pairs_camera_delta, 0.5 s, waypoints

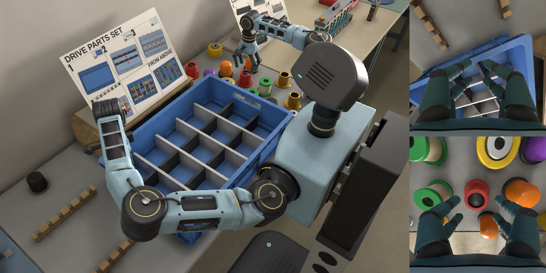R 187 -318 1566, 1 68 73, -78 -45 43, 58, tips 19 -37 131, 19 37 131, -19 37 131, -19 -37 131. L -249 88 1059, 1 68 73, -45 -65 61, 19, tips 19 17 131, 19 -18 131, -19 -17 131, -19 18 131. Base. Camera 1021, 0 -68 -73

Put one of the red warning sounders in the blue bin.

R: position x=+3 y=+32 z=+29 grip=+1 thumb thumb_x=+0 thumb_y=+0 thumb_z=+0 index index_x=+0 index_y=+0 index_z=+0 middle middle_x=+0 middle_y=+0 middle_z=+0 ring ring_x=+0 ring_y=+0 ring_z=+0 | L: position x=+0 y=+0 z=+0 rotation rx=+0.1 ry=+0.0 rz=+0.0 grip=-1 thumb thumb_x=+0 thumb_y=+0 thumb_z=-1 index index_x=+0 index_y=+0 index_z=+0 middle middle_x=+0 middle_y=+0 middle_z=+0 ring ring_x=+0 ring_y=+0 ring_z=+0 | base forward=+0 left=+0 turn_left=+0.0
